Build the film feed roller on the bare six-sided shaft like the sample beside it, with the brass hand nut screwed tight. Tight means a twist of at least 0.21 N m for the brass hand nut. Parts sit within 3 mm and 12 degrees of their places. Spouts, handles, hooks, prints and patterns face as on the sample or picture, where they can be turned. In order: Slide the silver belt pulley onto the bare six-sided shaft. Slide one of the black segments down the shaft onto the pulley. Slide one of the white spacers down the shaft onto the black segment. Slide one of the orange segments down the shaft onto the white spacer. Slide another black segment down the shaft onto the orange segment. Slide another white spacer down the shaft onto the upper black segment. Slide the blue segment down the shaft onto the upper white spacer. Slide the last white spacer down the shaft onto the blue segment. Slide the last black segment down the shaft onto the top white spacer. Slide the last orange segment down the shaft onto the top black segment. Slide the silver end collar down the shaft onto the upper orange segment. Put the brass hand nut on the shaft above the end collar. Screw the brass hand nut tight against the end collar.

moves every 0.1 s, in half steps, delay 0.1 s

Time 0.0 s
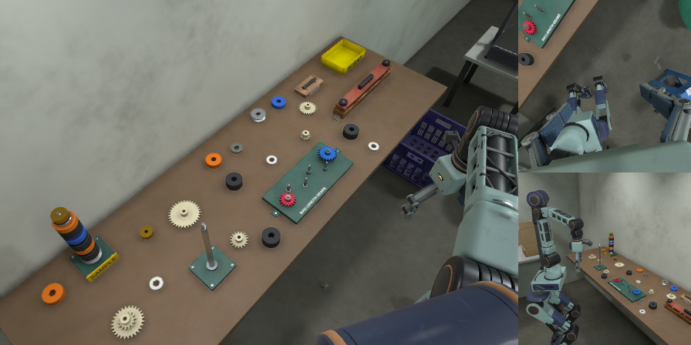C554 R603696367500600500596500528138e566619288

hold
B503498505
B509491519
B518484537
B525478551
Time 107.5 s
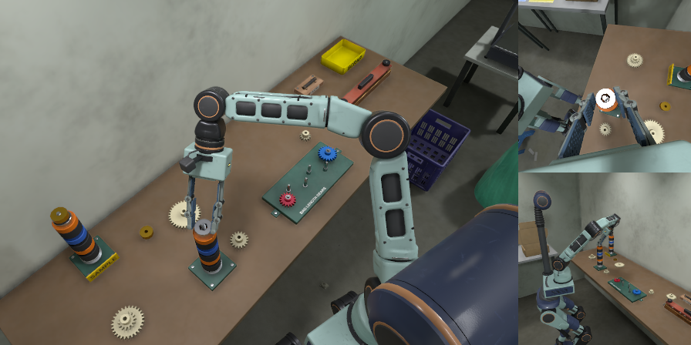C554 R467702362488584448402499522043e561645380

R500510500
hold
hold
hold
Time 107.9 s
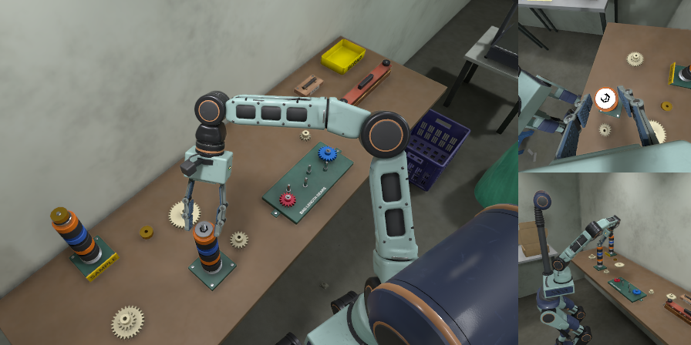C554 R467704362488584447402500522065e562645380

hold
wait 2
R502494515
R505488534
R504490561501500498500
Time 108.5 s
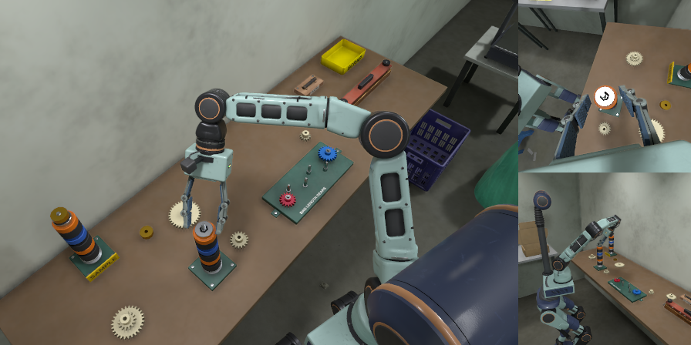C554 R468703364488584448402499522066e561645380

R496496582504504498500
R471520583509510496500
R450546575517516496495
R435562566523522493500
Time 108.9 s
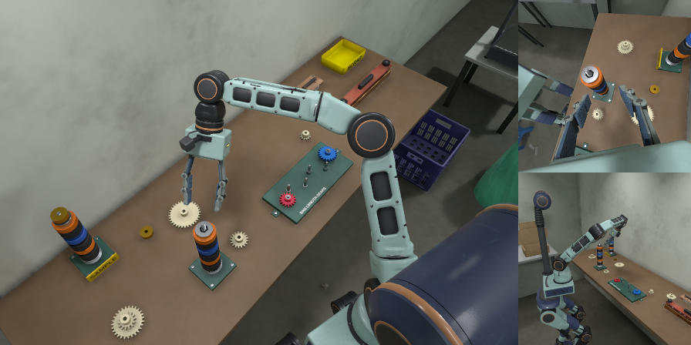C554 R464705381487587452404500527066e557650384

R431568561527526491500
R425570547527528491500
R420570537528530489500
R415568519526528488500
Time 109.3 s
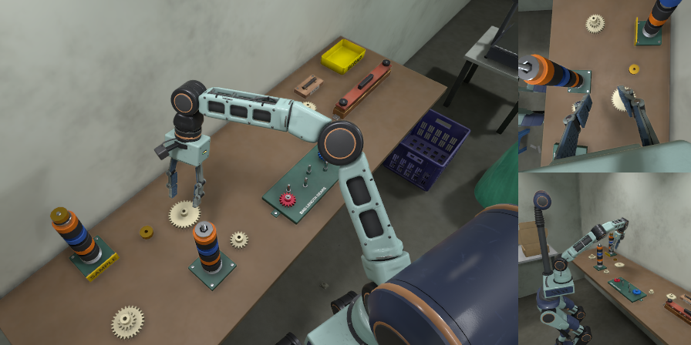C554 R449720393486595471410500545061e543655383

R411566503526528485500
R410564486526528485500
R410560474525528487500
R413560469520524487500
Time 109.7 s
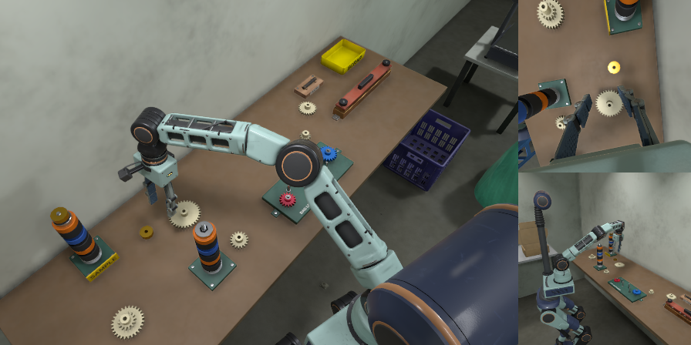C554 R430733393493599490422501562061e522662375

R421562472516518489500
R447554479510510495500
R474540488
R491520499502502501500
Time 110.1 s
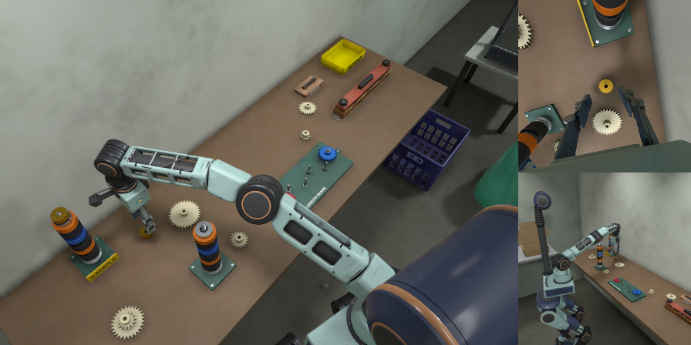C554 R416745388500600500429500571061e501678363

hold
hold
hold
R498514499
